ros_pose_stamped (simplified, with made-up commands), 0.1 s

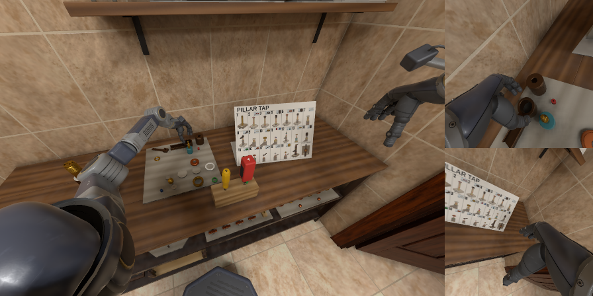R 531 -260 388, 0 0 -100, 100 0 0, 96, tips 15 -12 123, 21 106 124, 4 106 125, -13 107 122, -28 104 102. L 665 419 74, 0 -18 -98, -100 -1 0, 56, tips 15 -11 125, 24 -82 126, 6 -82 125, -10 -40 66, -21 -39 60. Base. Head 18 44. Camera 112 26 615, 68 22 -70, 31 -95 0
right_pose: {position: {x: 0.5313, y: -0.2600, z: 0.3880}, orientation: {x: -0.707, y: -0.707, z: 0.001, w: 0.001}}
right_gripper: {position: 0.0960}
right_thumb: {thumb_x: 0.0150, thumb_y: -0.0120, thumb_z: 0.1231}
right_index: {index_x: 0.0211, index_y: 0.1056, index_z: 0.1242}
right_middle: {middle_x: 0.0040, middle_y: 0.1063, middle_z: 0.1253}
right_ring: {ring_x: -0.0125, ring_y: 0.1067, ring_z: 0.1216}
right_little: {little_x: -0.0281, little_y: 0.1044, little_z: 0.1022}
left_pose: {position: {x: 0.6650, y: 0.4192, z: 0.0739}, orientation: {x: 0.708, y: -0.701, z: 0.064, w: 0.063}}
left_gripper: {position: 0.0556}
left_thumb: {thumb_x: 0.0151, thumb_y: -0.0115, thumb_z: 0.1246}
left_index: {index_x: 0.0237, index_y: -0.0821, index_z: 0.1256}
left_middle: {middle_x: 0.0061, middle_y: -0.0819, middle_z: 0.1253}
left_ring: {ring_x: -0.0103, ring_y: -0.0403, ring_z: 0.0660}
left_little: {little_x: -0.0210, little_y: -0.0388, little_z: 0.0597}
base: {forward: 0.0000, left: 0.0000, turn_left: 0.000}
head: {pan: 0.315, tilt: 0.767}

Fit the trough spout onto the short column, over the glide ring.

right_pose: {position: {x: 0.5314, y: -0.2598, z: 0.3880}, orientation: {x: -0.707, y: -0.707, z: 0.001, w: 0.001}}
left_pose: {position: {x: 0.6655, y: 0.4183, z: 0.0560}, orientation: {x: 0.708, y: -0.701, z: 0.064, w: 0.063}}
left_thumb: {thumb_x: 0.0151, thumb_y: -0.0121, thumb_z: 0.1247}
left_index: {index_x: 0.0237, index_y: -0.0824, index_z: 0.1256}
left_middle: {middle_x: 0.0060, middle_y: -0.0822, middle_z: 0.1253}
left_ring: {ring_x: -0.0104, ring_y: -0.0404, ring_z: 0.0658}
left_little: {little_x: -0.0206, little_y: -0.0389, little_z: 0.0597}
base: {forward: -0.0001, left: 0.0000, turn_left: 0.000}
